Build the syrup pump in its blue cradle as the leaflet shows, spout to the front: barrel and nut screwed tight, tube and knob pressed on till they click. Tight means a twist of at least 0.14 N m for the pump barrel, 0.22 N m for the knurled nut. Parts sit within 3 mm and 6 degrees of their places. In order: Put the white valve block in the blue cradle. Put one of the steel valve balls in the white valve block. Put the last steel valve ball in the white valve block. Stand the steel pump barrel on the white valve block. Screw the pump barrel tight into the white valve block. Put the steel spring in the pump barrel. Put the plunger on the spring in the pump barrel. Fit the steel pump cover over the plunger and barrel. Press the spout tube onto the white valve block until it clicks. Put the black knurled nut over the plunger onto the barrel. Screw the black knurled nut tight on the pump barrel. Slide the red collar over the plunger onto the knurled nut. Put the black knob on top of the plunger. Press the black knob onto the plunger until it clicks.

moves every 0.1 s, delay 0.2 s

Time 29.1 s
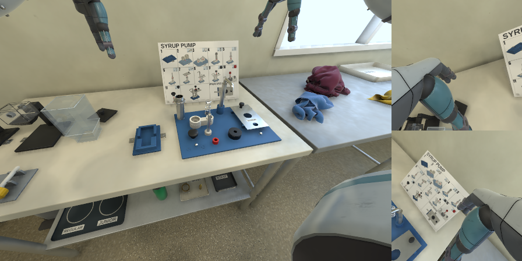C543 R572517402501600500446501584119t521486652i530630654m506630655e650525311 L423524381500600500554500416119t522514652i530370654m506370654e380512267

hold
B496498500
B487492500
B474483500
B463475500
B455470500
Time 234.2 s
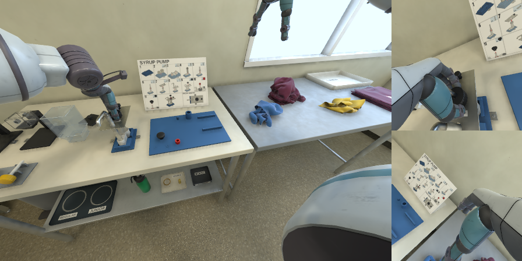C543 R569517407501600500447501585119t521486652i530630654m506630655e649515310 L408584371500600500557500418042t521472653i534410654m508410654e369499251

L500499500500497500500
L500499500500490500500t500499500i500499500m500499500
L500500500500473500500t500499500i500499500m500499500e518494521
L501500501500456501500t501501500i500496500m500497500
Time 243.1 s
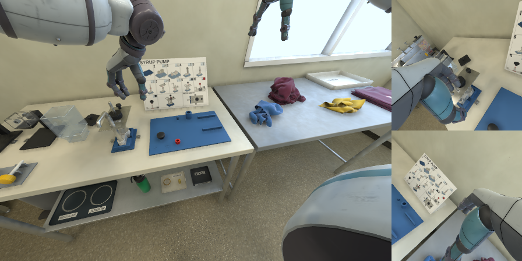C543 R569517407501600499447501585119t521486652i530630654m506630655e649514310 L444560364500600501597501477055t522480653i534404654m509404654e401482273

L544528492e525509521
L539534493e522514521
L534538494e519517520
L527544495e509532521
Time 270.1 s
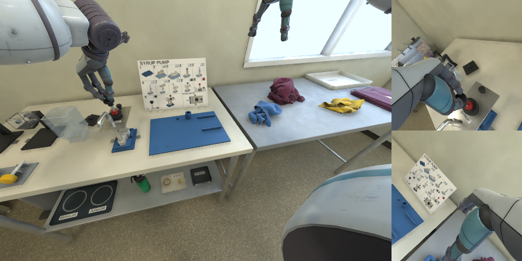C543 R569517407501600500447501585119t521486652i530630654m506630655e649515311 L407563372500600501598500478007t521457653i533428654m509430652e380497265

Lm501492506
Lt501499500m501492507
L500522502t501501500i500497500m501488507
L500511502t501506499i500494500m501483507
L500498502t501511499i500491500m501477507e502495499
L500486501t500515500i500490500m500473506
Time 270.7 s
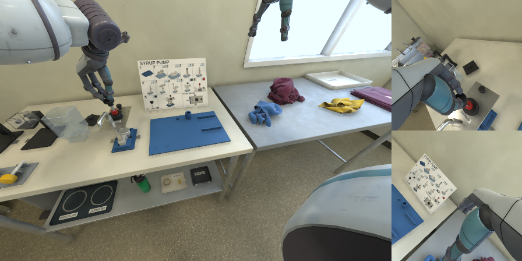C543 R569517407501600500447501585119t521486652i530630654m506630655e649515311 L407562372500600501598500478008t521457653i533427654m509430652e380497265

L501476498t499512500i500489500m500472503
L505467491t499509500i500490500m499489498
L510464484t500505500m500504496e501480489
L515472476m500510497e499480486
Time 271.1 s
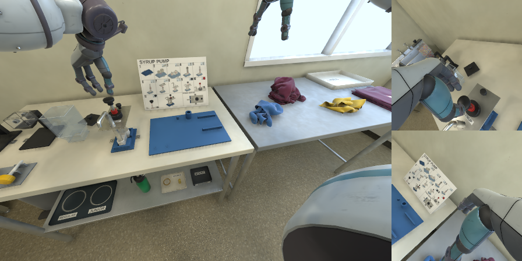C543 R569517407501600499447501585119t521486652i530630654m506630655e649514309 L408555370500600500598500478044t521471653i533414654m509400658e382493263

L519482472m500508498e497485486
L517492474e496491489
L512496480m500502500
L507499489499500500500
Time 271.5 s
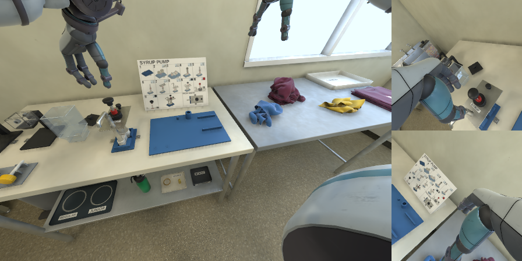C543 R569517407501600500447501585119t521486652i530630654m506630655e649514310 L415544361500600501598500478046t521475653i533409654m509408654e381486258

L503500496
hold
hold
hold
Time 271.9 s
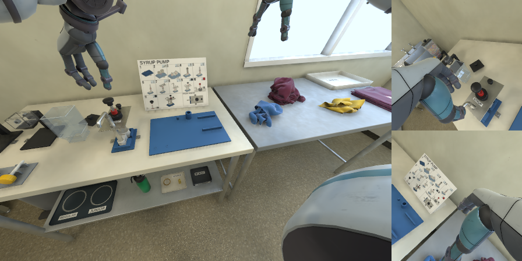C543 R569517407501600500447501585119t521486652i530630654m506630655e649515310 L417544357500600500598500478045t521475653i533409654m509409655e380485255

hold
hold
hold
hold
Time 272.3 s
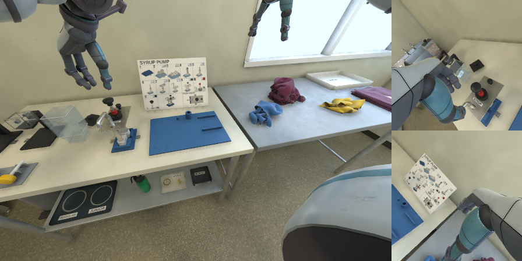C543 R569517407501600500447501585119t521486652i530630654m506630655e649515310 L417544357500600500598500478045t521475653i533409654m509409655e380485255

hold
hold
hold
hold
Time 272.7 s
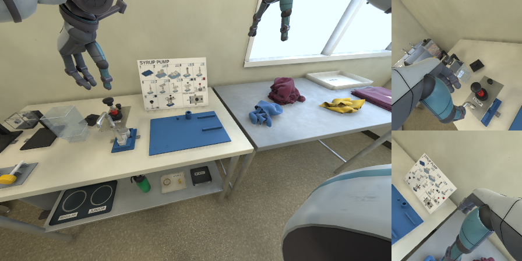C543 R569517407501600500447501585119t521486652i530630654m506630655e649515310 L417544357500600500598500478045t521475653i533409654m509409655e380485255

done
